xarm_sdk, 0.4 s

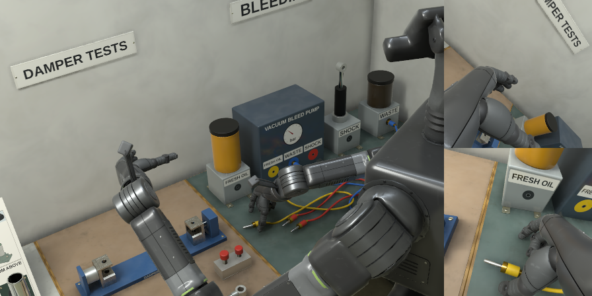R 532 -159 16, 20 30 -93, 78 -62 -3, 53, tips 15 0 124, 15 93 126, 6 44 74, -10 40 66, -22 39 60. L 588 142 387, 14 -97 -17, -96 -18 21, 96, tips 15 12 123, 21 -106 124, 4 -106 125, -13 -107 122, -28 -104 102. Base. Camera -274 889 1124, 55 -63 -54, -79 -61 -8
right.set_servo_cartesian([531.8, -158.9, 15.6, -178.1, -20.9, 50.7])
right.set_gripper_position(470)
right.move_thumb(15.4, 0.1, 124.1)
right.move_index(15.0, 92.8, 125.9)
right.move_middle(6.3, 43.6, 74.2)
right.move_ring(-9.7, 40.4, 66.1)
right.move_little(-21.6, 39.3, 59.6)
left.set_servo_cartesian([588.4, 141.6, 386.8, 129.6, -74.3, -30.3])
left.set_gripper_position(850)
left.move_thumb(15.0, 12.0, 123.1)
left.move_index(21.1, -105.6, 124.2)
left.move_middle(4.0, -106.2, 125.3)
left.move_ring(-12.6, -106.9, 121.5)
left.move_little(-28.1, -104.4, 102.2)
base.move(0.0, 0.0, 0.0)

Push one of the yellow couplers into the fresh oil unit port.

right.set_servo_cartesian([529.9, -157.4, 15.4, -178.6, -20.8, 52.4])
right.set_gripper_position(410)
right.move_thumb(15.4, 6.1, 121.1)
right.move_index(15.0, 87.7, 122.0)
right.move_middle(6.2, 43.4, 74.8)
right.move_ring(-9.7, 40.4, 66.2)
right.move_little(-21.4, 39.3, 59.7)
left.set_servo_cartesian([588.7, 141.5, 386.6, 129.9, -74.3, -30.6])
base.move(0.1, 0.1, 0.0)
